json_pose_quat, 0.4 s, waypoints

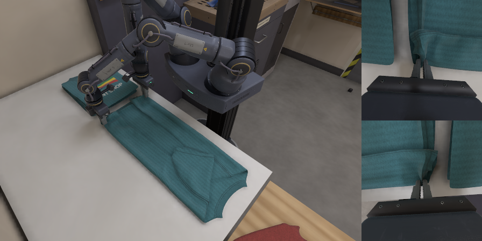R 315 -139 29, 0 0 -100, 17 -98 0, 6. L 564 -94 28, 0 0 -100, -18 98 0, 7. Base. Camera 659 627 756, -40 -53 -75, -80 60 0
{"right": {"position": [0.315, -0.139, 0.029], "rotation": [0.001, -0.996, -0.087, 0.000], "gripper": 0.006}, "left": {"position": [0.564, -0.094, 0.028], "rotation": [0.000, 0.088, -0.996, 0.002], "gripper": 0.007}, "base": [0.000, 0.000, 0.000]}

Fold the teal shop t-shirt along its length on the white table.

{"right": {"position": [0.312, -0.126, 0.056], "rotation": [0.001, -0.996, -0.088, 0.000], "gripper": 0.001}, "left": {"position": [0.562, -0.082, 0.055], "gripper": 0.008}}
